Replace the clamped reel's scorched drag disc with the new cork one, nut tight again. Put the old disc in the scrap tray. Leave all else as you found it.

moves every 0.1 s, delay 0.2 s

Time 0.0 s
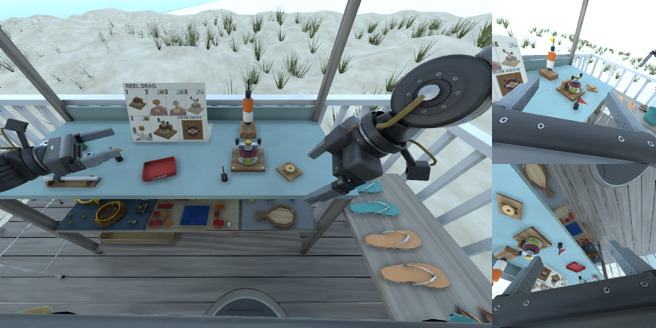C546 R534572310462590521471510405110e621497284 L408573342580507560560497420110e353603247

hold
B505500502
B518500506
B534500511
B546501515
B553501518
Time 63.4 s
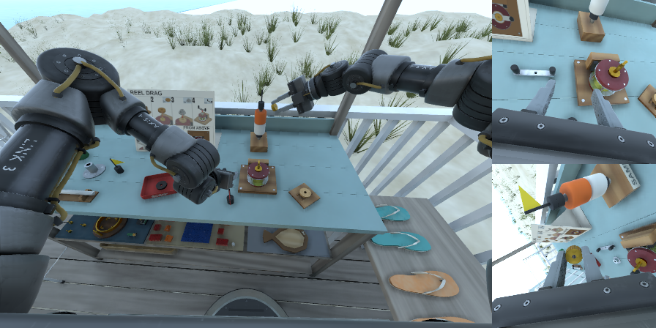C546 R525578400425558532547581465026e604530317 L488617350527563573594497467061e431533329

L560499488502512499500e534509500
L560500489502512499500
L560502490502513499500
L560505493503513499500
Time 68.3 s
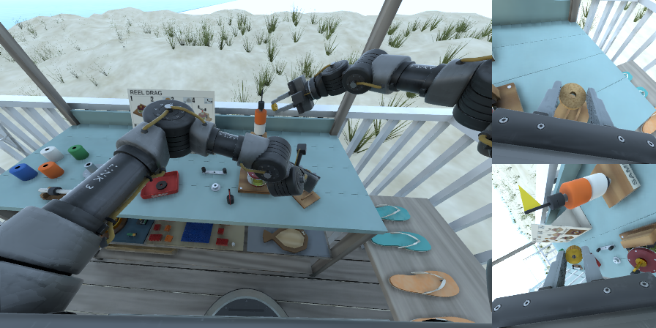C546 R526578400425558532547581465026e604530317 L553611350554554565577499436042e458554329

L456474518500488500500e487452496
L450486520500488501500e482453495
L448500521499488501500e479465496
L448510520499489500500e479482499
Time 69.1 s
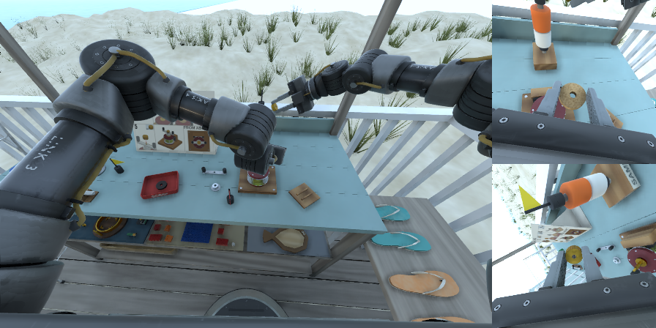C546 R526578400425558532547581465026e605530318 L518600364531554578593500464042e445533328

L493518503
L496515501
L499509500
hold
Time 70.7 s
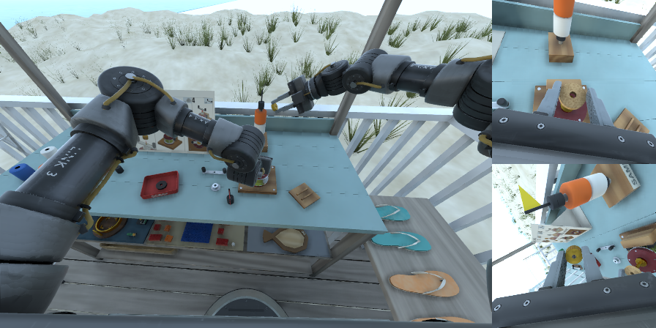C546 R525578400425558532547581465026e604529317 L512612366526555580595500469042e444541330

L500506500
L500506500
L500506499
L500506499
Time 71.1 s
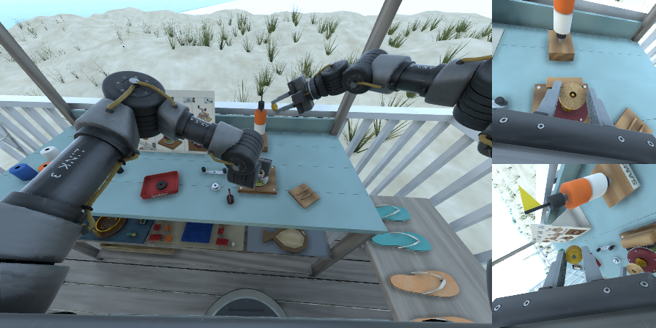C546 R526578400425558532547581465026e604529317 L512614366526554580595500469042e444542330

L500507500
L500506500
L499506500
L500507500
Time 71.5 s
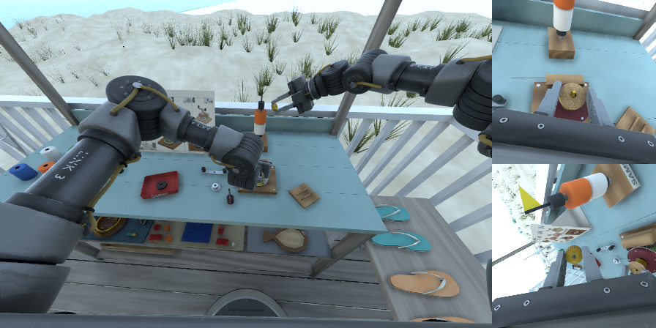C546 R526578400425558532547581465026e604529317 L512617366526555580595500469041e445545330

L500507501
L501506501
L501506501
L501507501
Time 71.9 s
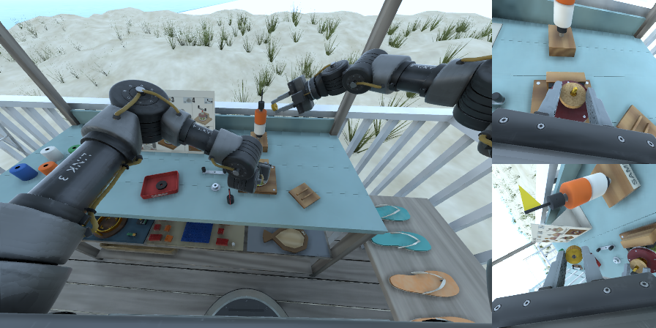C546 R526578400425558532547581465026e604529318 L512619366526555580595500469040e444546331

L501507501
L501505501
hold
hold
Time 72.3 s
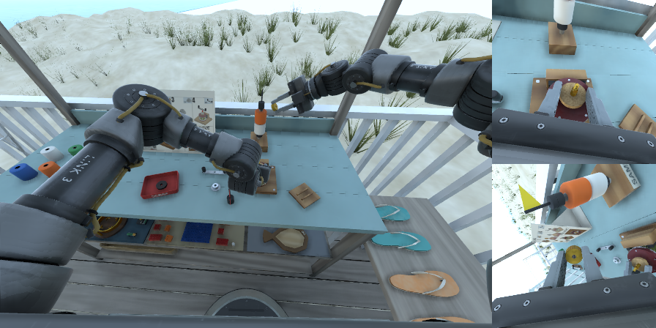C546 R526578400425558532547581465026e605529318 L512622366526555580595500469040e445549331

hold
L500500500
hold
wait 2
L500500500500500500522
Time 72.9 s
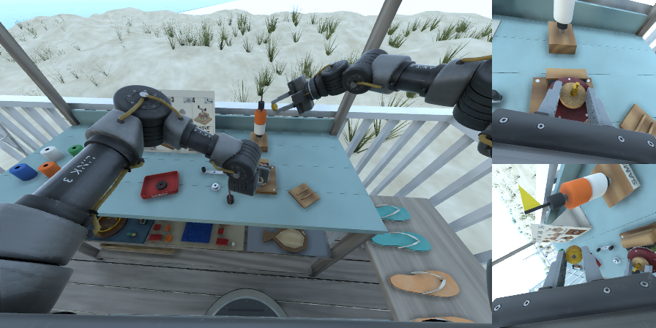C546 R526578400425558532547581465026e604529317 L512622366526554580595500469040e444549331

hold
hold
hold
L500500500
hold
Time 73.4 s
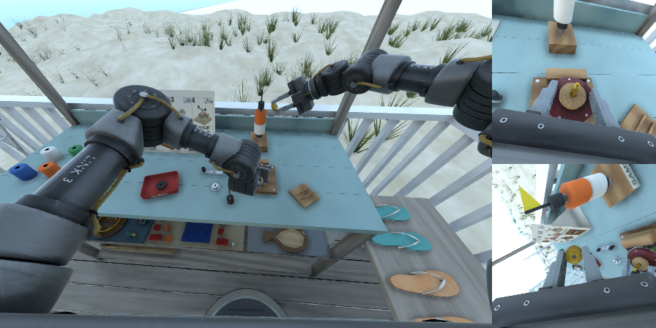C546 R525578400425558532547581465026e604529317 L512622366526554580595500469062e444549331

L500497500
L500487501
L500473502
L498459504500502500500
L495450506500505501497
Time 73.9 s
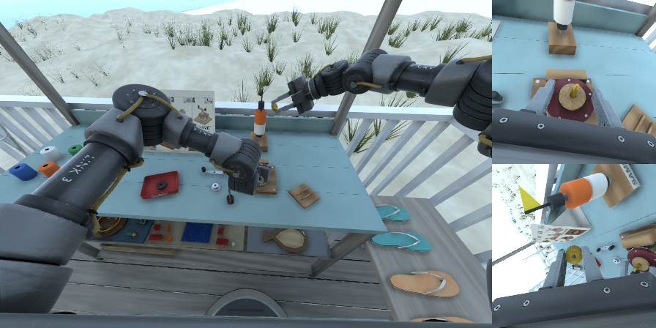C546 R526578400425558532547581465026e604529317 L512620366526555580595500469062e444548331

L489448511500506501500
L482453518500507500500
L471466525499508500500e435485492
L461479530499508500497
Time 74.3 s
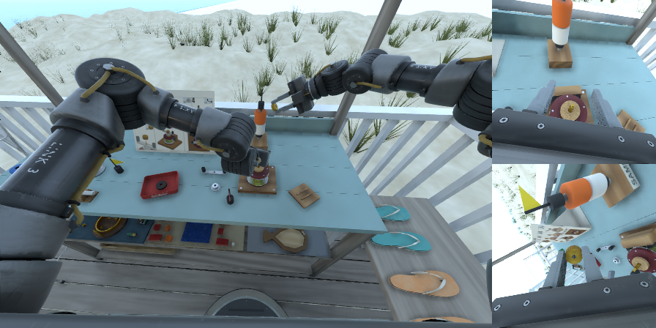C546 R525578400425558532547581465026e604529318 L510602368529555578593501464059e436535329

L454490531500508500500
L452497525500508499500
L449500511500509500500
L450500493500509500496e436510473
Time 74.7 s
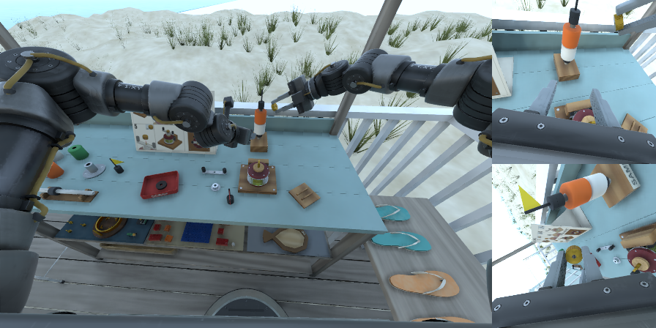C546 R526578400425558532547581465026e604529317 L496592379537556574589501455056e410533325

L456501473499508500500e442506470
L463503460499508500500e449505469
L470510454499508500500
L476521456499508500497
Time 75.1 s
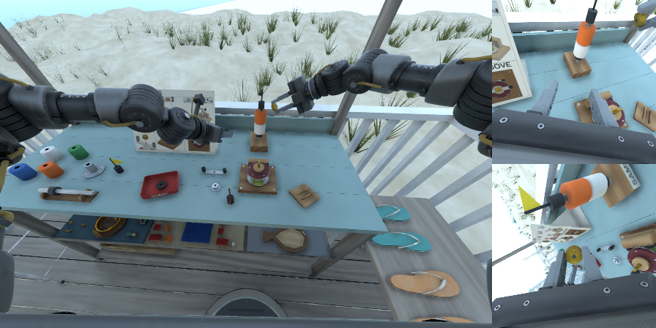C546 R526578400425558532547581465026e605529317 L477592378545556569584500445052e385537315

L482535463499508500500
L488547473499508500500
L494554483500508500500e484543488
L497557489500507500500
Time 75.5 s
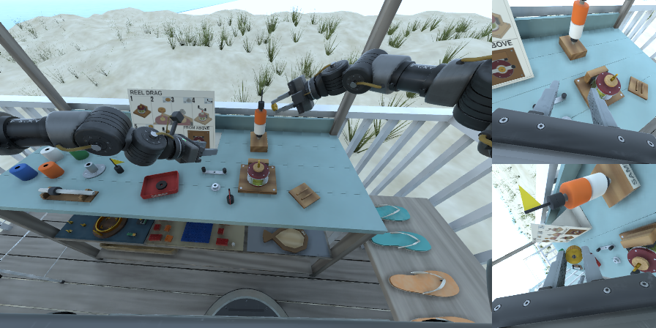C546 R526578400425558532547581465026e604529318 L466602359553557563576500435049e367549303

L499553493500506500500
L500548494499505500497
L500537495500504500500
L500525496500503500500
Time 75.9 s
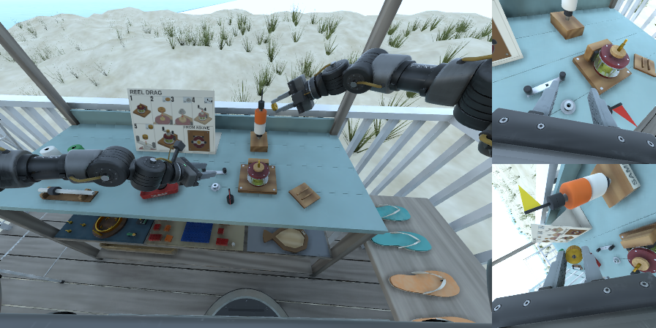C546 R526578400425558532547581465026e604529317 L465621355558557558570500429049e364562300

L500512498
hold
hold
hold
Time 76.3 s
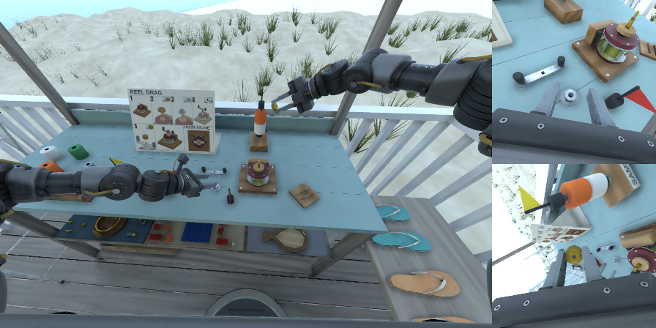C546 R526577400425558532547581465026e605529317 L465632354561557555567500426046e364570299

hold
L503509503500500500497
L506517505
L507522506
L505519506500500500496e509510506
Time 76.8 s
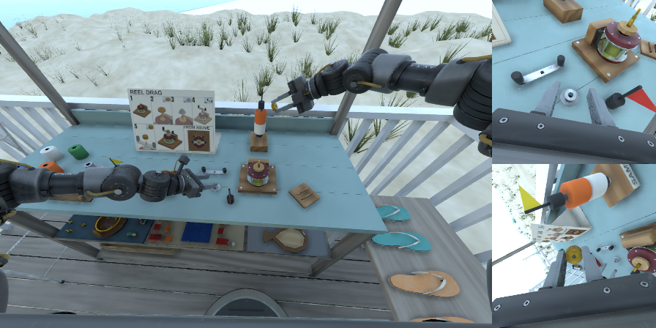C546 R526577400425558532547581465026e604529318 L465634355561557555567500426043e365570300

L503515504
L501511501
L500507499
L500503500
